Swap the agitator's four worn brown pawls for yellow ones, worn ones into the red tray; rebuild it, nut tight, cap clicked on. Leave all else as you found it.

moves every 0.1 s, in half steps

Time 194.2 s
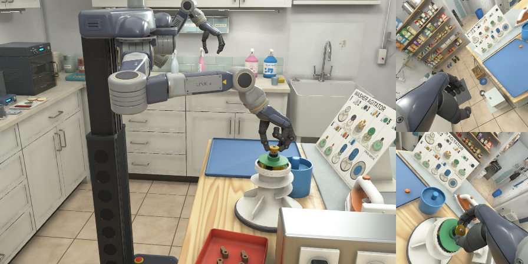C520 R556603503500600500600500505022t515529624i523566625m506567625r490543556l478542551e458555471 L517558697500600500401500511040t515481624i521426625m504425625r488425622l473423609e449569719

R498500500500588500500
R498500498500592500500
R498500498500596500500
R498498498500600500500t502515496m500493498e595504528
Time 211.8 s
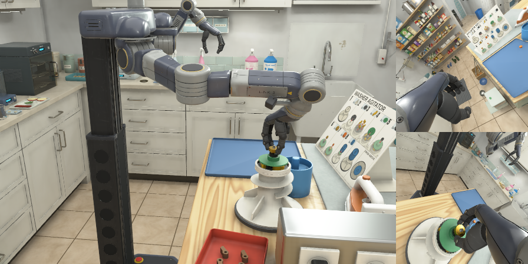C520 R557604502500600500459500591024t515527624i524566625m506566625r490540564l479539558e496552486 L517558697500600500401500510040t515481624i521426625m504425625r488425622l473423609e449569719

R498502496r500500497l501500497
Rr500500497
Rt500509498i499495498m500494498r500500497l501501498
R498500498t501510497i499494498m500493497r500500497l500500498
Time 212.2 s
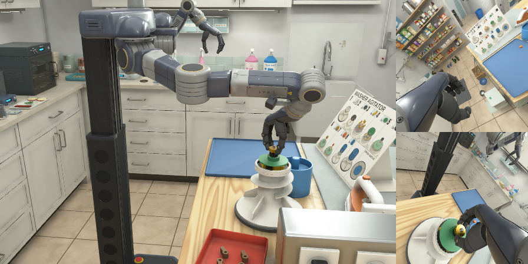C520 R557604502500600500459500591023t515528624i523566625m506566625r490540560l480539555e496552486 L517558697500600500401500510040t515481624i521426625m504425625r488425622l473423609e449569719

Rt501512497i499493498m500492497l500500498
R498500498500514500500t501513496r500501497l500500498
R498500498500540500500t501511498i499494499m500493498l500501498
R496500498500566500500t501513497i499493498m500492497
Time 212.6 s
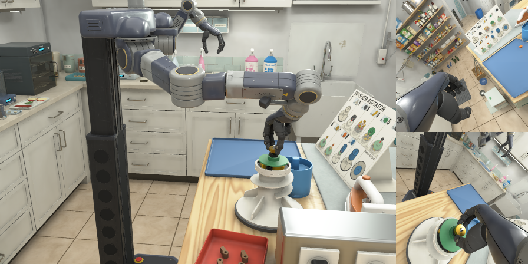C520 R557604502500600500478500598023t515528624i523566625m506566625r491540557l479540552e493554483 L517558697500600500401500511040t515481624i521426625m504425625r488425622l473423609e449569719

R496502498500586498500r499501499l500501499e416522455
R496502496500600498500l500501499
R496502498500604500500r499501499e398518464
R496502498500602500500
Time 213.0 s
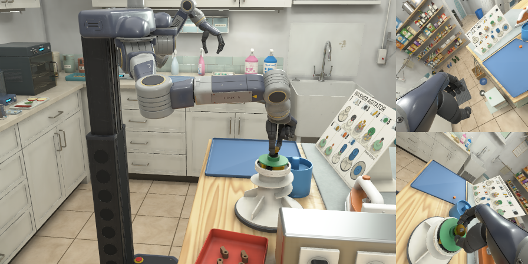C520 R556604502499600499549501587023t515528624i523566625m506566625r490541556l478541551e473558475 L517558697500600500401500510040t515481624i521426625m504425625r488425622l473423609e449569719

R496502498500600498500e415496479
R496502498500596498500r500502499l500501500
R496502498502586498500
R496502500502580498500
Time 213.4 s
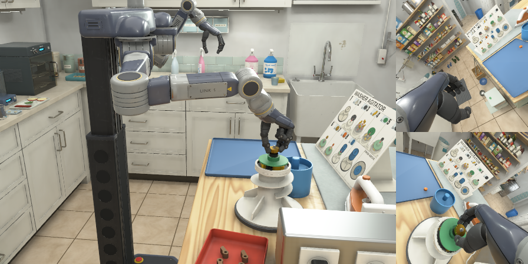C520 R556604502500600500593500536023t515528624i523566625m507566625r490543556l478542551e459555471 L517558697500600500401500511040t515481624i521426625m504425625r488425622l473423609e449569719

R496502500500578500500e490498498
R496502500500578500500e504514502
R496502500500582500500
R496502500500586500500
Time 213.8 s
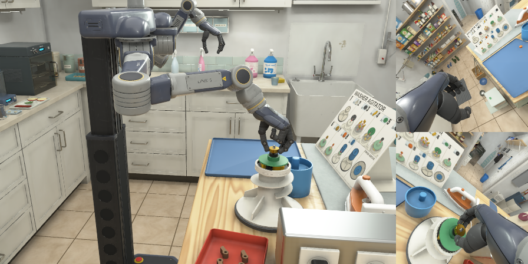C520 R556604502500600500597500476023t515528624i523566625m507566625r490543556l478542551e459555471 L517558697500600500401500511040t515481624i521426625m504425625r488425622l473423609e449569719

R498502500498592500500
R498502500498598500500e587506520
R498502500498600500500t502510497i499495499m499493498
R498500500498588500500t501504499i500498499m500497499e587506532
